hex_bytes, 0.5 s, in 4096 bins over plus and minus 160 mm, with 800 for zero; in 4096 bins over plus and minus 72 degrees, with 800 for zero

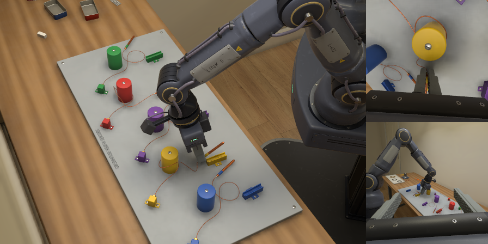R 167 669 1244, -27 7 -96, -95 -19 25, 110. L 53 967 751, 28 96 -10, -22 16 96, 5. Camera 993, 1 75 66, 100 -1 0

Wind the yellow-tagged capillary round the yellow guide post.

8027FE8048008008000008097748097389B4753FFF
